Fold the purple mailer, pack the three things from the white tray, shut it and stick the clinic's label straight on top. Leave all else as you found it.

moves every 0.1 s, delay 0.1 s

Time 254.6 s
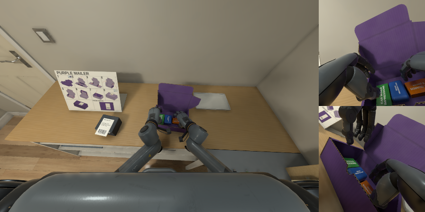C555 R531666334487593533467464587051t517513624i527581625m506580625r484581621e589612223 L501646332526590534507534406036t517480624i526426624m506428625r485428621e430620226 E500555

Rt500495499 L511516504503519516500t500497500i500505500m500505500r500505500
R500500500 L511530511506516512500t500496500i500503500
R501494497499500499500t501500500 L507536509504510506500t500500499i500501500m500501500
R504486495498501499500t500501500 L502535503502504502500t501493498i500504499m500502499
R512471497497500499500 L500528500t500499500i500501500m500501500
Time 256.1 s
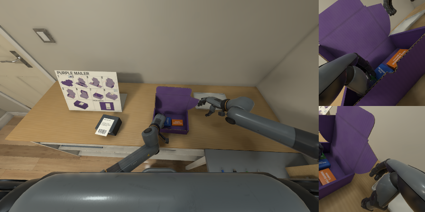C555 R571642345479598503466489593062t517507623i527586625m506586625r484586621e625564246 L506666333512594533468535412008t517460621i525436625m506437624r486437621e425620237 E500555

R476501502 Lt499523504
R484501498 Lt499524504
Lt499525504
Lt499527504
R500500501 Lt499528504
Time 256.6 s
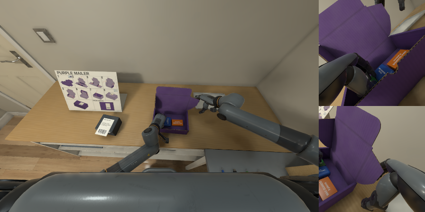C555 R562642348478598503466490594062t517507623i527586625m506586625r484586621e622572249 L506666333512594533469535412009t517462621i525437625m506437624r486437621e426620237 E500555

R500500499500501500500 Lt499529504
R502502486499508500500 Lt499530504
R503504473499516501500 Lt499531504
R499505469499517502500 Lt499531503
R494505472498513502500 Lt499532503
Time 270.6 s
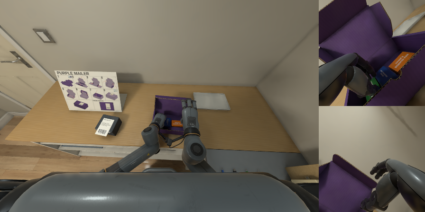C555 R531614324506570571507429570072t517504623i528593624m506591624r484590621e582609205 L506663333513594532468534412028t516482626i525437625m506437624r486437621e424619237 E500555

R496489498485499501500i500498500 L501469490507503497500t501486498
L501487495503501499500t501483498
Lt501486498
hold
hold
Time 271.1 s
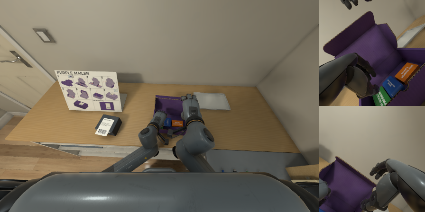C555 R530609323504585552509448585070t517503623i527590624m506590624r484590621e575614211 L506651330516590540467543416020t517473624i525437625m506437624r486437621e421618234 E500555

hold
R499500499
R499501498
R499501498
hold
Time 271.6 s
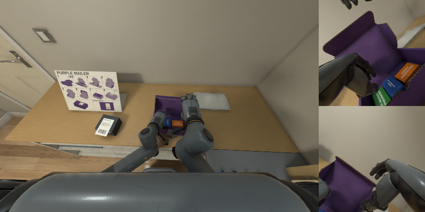C555 R529609323505585552509447585070t517503623i527590624m506590624r484590621e575614210 L506651330516590540467543416017t517470624i525437625m506437624r486437621e421618234 E500555

R500500500
hold
R501498503499500500500 L497498497500502500500
R501492514497501500500 L491492488501509500500
R501486525493502500500 L482487483501517501500
R497485534485502501500e472519570 L472487488500524501500e433463523
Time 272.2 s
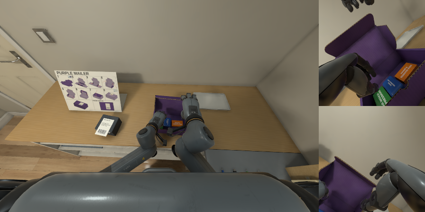C555 R529608325505586551509449586070t517503623i527590624m506590624r484590621e572616214 L504649328519590539462544418017t517470624i525437625m506437624r486437621e416617233 E500555

R493487536479501502500e476511590 L468490499499529502500
R490493530476500502500e485499586 L470495515497529503500
R491499522476500502500e492490573 L475498527496527504500
R494501516478500502500e496486558 L478498528497523504500
R495501512481500502500e498486545 L480497524498520504500
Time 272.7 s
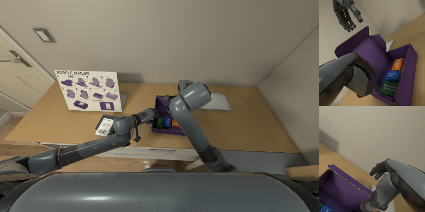C555 R527604339502599516512484598070t517503623i527590624m506590624r484590621e564619254 L491645329531592525426539446017t517470624i525437625m506437624r486437621e386589257 E500555

R494501510483500502500e499485537 L482497522498518504500
R493502512484499502500e508482536 L482498523498517503500
R493502513484499502500e537468544 L482499524498517503500
R495503513484500502500e549457545 L482500523498517504500e520461538
R498503512483501502500e534459536 L484499522497517504500e523471533
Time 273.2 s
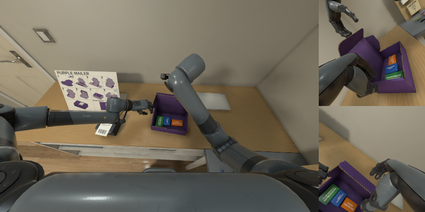C555 R523604345498599483511517598070t517503623i527590624m506590624r484590621e570608278 L481645341531594512410534473017t517470624i525437625m506437624r486437621e387559284 E500555

R496506512482501503500e513469528 L486502528497518504500
R492512512481500503500e500477523 L490506541498519504500
R493517511482500503500e498483516 L501511548498515504500
R497521507488500502500e503489508 L520515547499508503500
R501519501494500501500e507495501 L537519533
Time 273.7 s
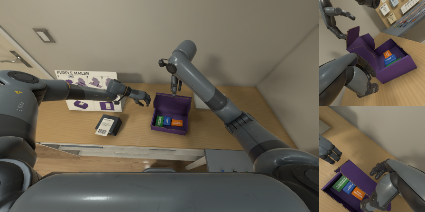C555 R520609351495587451511549586070t517503623i527590624m506590624r484590621e577592293 L476647359527596500404527502017t517470624i525437625m506437624r486437621e406554303 E500555

R502510498e505499499 L547520512
L550520497
L550520492
L545519492
L536517492
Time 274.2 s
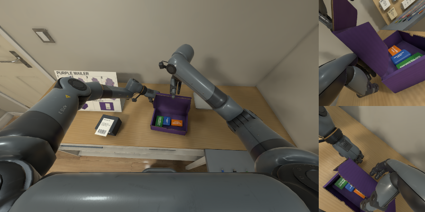C555 R519614351494584446510554584070t517503623i527590624m506590624r484590621e578590294 L499657366526597499403526504017t517470624i525437625m506437624r486437621e427567310 E500555

L526513491
L516510487t500499500
L508506487
hold
L500500498
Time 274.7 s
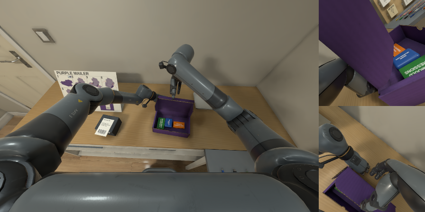C555 R519614351494584446510554584070t517503623i527590624m506590624r484590621e578590293 L511664360526597499403526504016t517470624i525437625m506437624r486437621e433572309 E500555

hold
L500500500
hold
hold
R500499499
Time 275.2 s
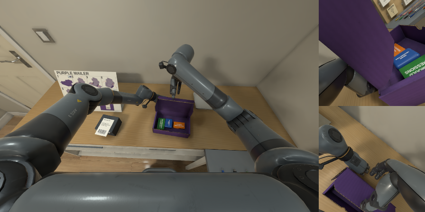C555 R519614351494584446510554584070t517503623i527590624m506590624r484590621e578590293 L511664360526597499403526504016t517469624i525437625m506437624r486437621e432572309 E500555

hold
hold
R507502494500503500500e511499495 L505500497497502497500
R513505489499506500500e520497491 L510501495494504495500
R511504491e515498493 L511503495494505495500
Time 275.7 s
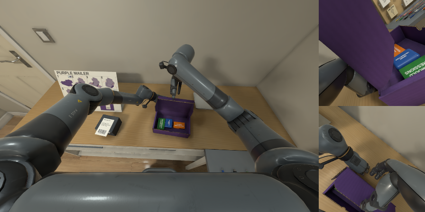C555 R521614350493584447512554583070t517503623i527590624m506590624r484590621e581590292 L513664359527596497404527505016t517469624i525437625m506437624r486437621e434573309 E500555

R505501497500502501500e505499498 L511502496494504496500
L506501498496502497500
L501500500499501499500
L499500500
hold
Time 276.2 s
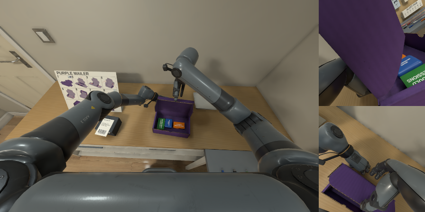C555 R523615348490584446515555583070t517503623i527590624m506590624r484590621e584590290 L516665357533594488406534508016t517469624i525437625m506437624r486437621e442579306 E500555

R500501499
R499506495499499500500e504497500
R497512490498499499500t500501501e510494499
R496514485e513494497
R497514482e515495494
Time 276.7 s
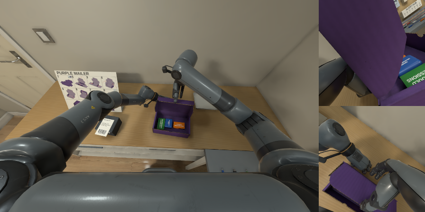C555 R522618346491583445514556582071t517503623i527590624m506590624r484590621e586589290 L517665357533594488406534508016t517469624i525437625m506437624r486437621e442579307 E500555

R497514481e515494494
R497514481e514494494
R497515482e511500492
R497517483502500500500t500499500i500498500r500498500
R498519485505500499500t500503500i500496500m500498500r501493500
